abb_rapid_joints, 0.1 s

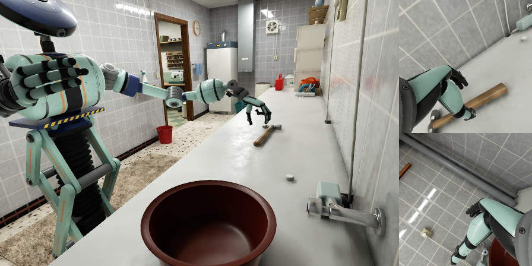R joints 15 47 3 146 13 -54 130, 503 -282 1303, 71 69 15, 68 -72 11, 96, tips 15 -12 123, 21 106 124, 4 106 125, -13 107 122. L joints 50 46 -20 57 63 -58 -16, 700 495 1007, 17 -6 -98, -98 5 -18, 60, tips 15 -9 124, 24 -84 126, 6 -85 125, -10 -41 66. Torso joints 462. Camera 904 -585 1305, -42 86 -30, 90 42 -5
T_ROB_R: MoveAbsJ [15.1,47.1,2.8,145.9,12.7,-54.0,130.3], vmax, fine, tool0;
T_ROB_R: g_MoveTo 96.0;
T_ROB_R: Set_thumb [15.0,-12.0,123.1];
T_ROB_R: Set_index [21.1,105.6,124.2];
T_ROB_R: Set_middle [4.0,106.3,125.3];
T_ROB_R: Set_ring [-12.5,106.7,121.6];
T_ROB_L: MoveAbsJ [50.2,46.5,-20.3,57.1,62.6,-57.8,-16.3], vmax, fine, tool0;
T_ROB_L: g_MoveTo 60.1;
T_ROB_L: Set_thumb [15.2,-9.4,124.4];
T_ROB_L: Set_index [23.7,-84.5,125.5];
T_ROB_L: Set_middle [6.1,-84.7,125.3];
T_ROB_L: Set_ring [-9.9,-40.6,66.2];
Set_torso [461.7];

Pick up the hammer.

T_ROB_R: MoveAbsJ [15.1,47.2,2.9,146.0,12.7,-54.0,130.3], vmax, fine, tool0;
T_ROB_L: MoveAbsJ [52.4,44.0,-21.9,51.9,60.5,-54.8,-20.1], vmax, fine, tool0;
T_ROB_L: g_MoveTo 60.4;
T_ROB_L: Set_thumb [15.3,-9.1,124.4];
T_ROB_L: Set_index [23.7,-84.7,125.6];
T_ROB_L: Set_middle [6.1,-84.9,125.3];
T_ROB_L: Set_ring [-9.9,-40.6,66.3];
